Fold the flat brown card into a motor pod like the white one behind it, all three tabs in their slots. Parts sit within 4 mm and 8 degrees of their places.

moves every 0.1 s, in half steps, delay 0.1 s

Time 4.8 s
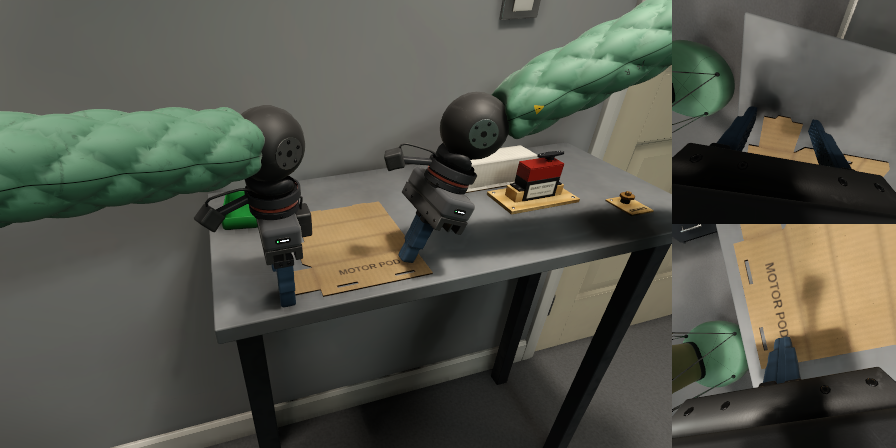C533 R530599379464593489472500596000e665494381 L484600366500600500473500596055e403522272

hold
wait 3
L503494499
L503490499501500498500
L504480500502500494500
L508470501502500488500
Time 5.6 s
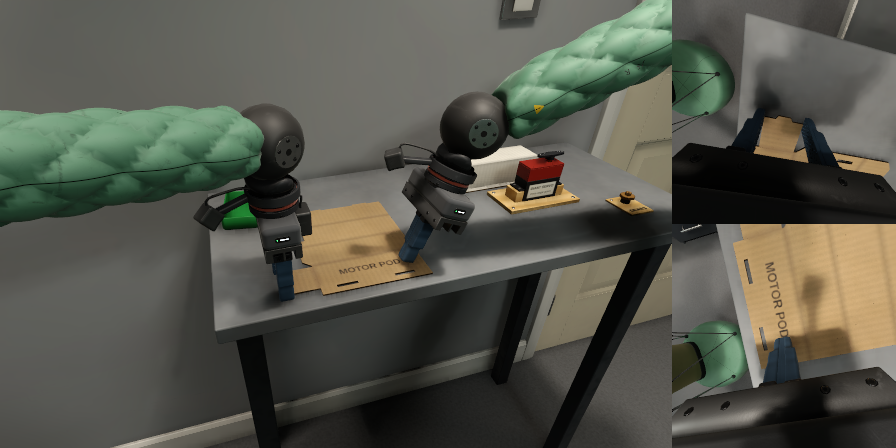C533 R530598379464593489472500596000e665494381 L484599366501600500473500596050e403522272

L516462504505500482500
L526460505506500479500
L533462508509500478500
L541468511509500478500e497510501
L545478511506500479500e499510508
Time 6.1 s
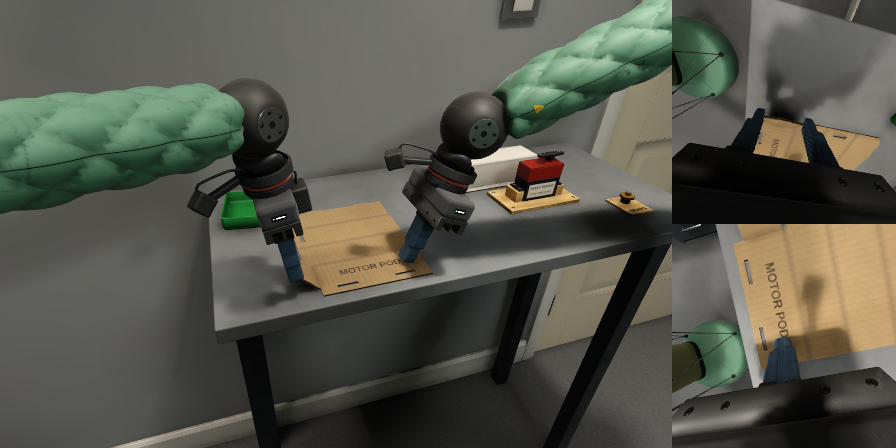C533 R530599379464593490472500596000e665494381 L490590368518598505473500596051e401524267

L549488512506500479500e500518517
L551500513506500479500e497526518
L551510513507500477500e497532520
L545522511506500479500e495534518
L540530509505500481500e495536518
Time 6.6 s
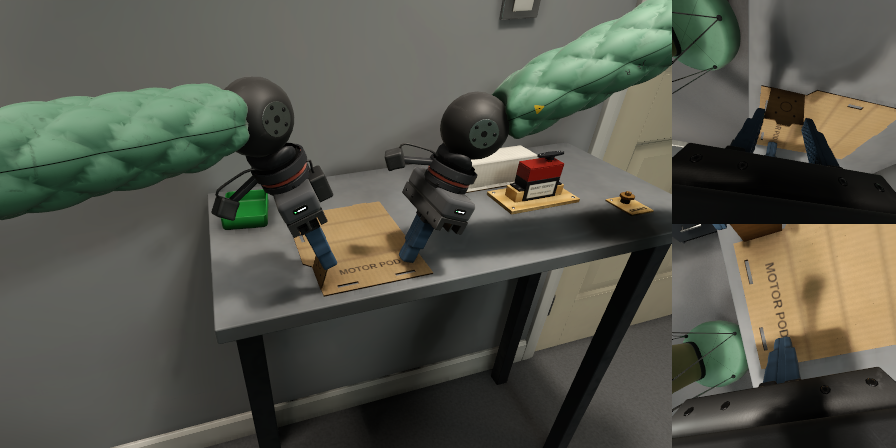C533 R530599379464593489472500596000e665494381 L500589371535593510473500596051e400527269

L531530508505498482500
L520524503502498488500
L508514501502500494515
L504508500
hold
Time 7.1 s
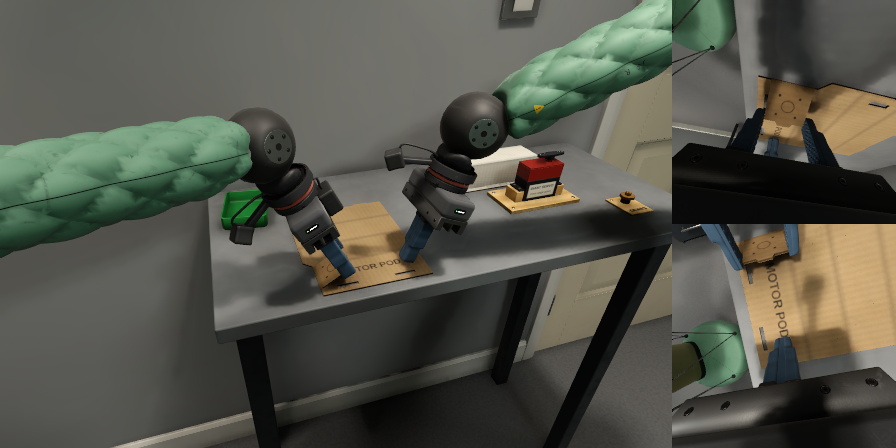C533 R530599379464593489472500596000e665494381 L506594372545588513473500596063e399534271

hold
hold
hold
hold
R503496503501500496500 L500492500510516508496
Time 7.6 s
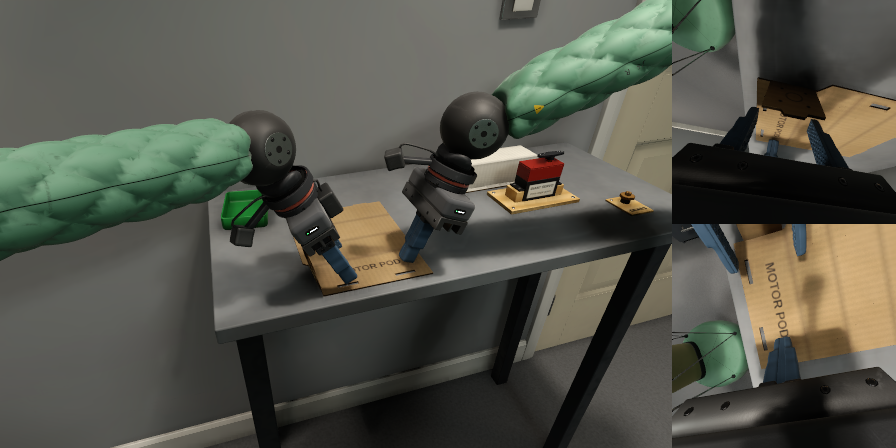C533 R530599379464593489472500596000e665494381 L506595372545588513473500596066e399534271

R505486510502500494500 L497486503521534517471
R501474532503500493500e484496503 L492480510528548523500e507492515
R499468553504500491500 L489474517531554525460e510490519
R492472566504500489500 L488474525535558526474e510492519
R489480569506500489510 L489480530536560529480e507498520
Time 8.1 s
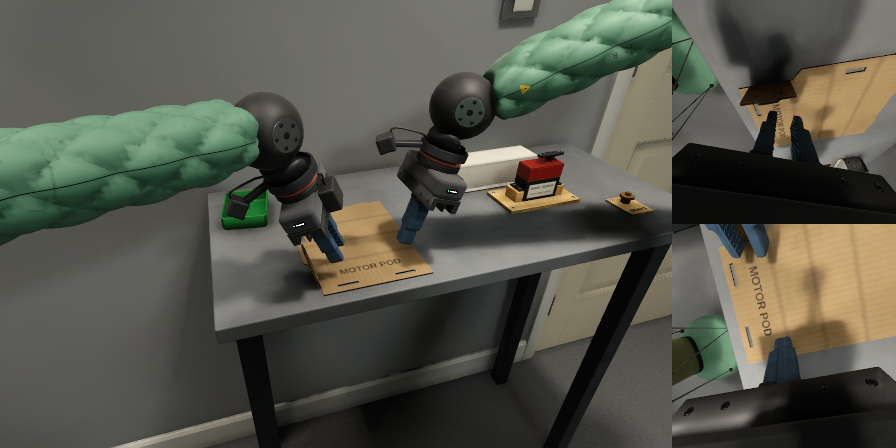C533 R529593389471595492472500596000e662492380 L503590376534592519516475595012e400532272

R484484571506500489500 L489486534536560529500e506502519
R482486570504502489520 L491490535534558528500e506504519
R479490571504500489500 L493494536534560528500e504510519
R476494568505500491500 L495496536534560528500e504512519
R474498567505500491500 L498502538535560526500e502516518
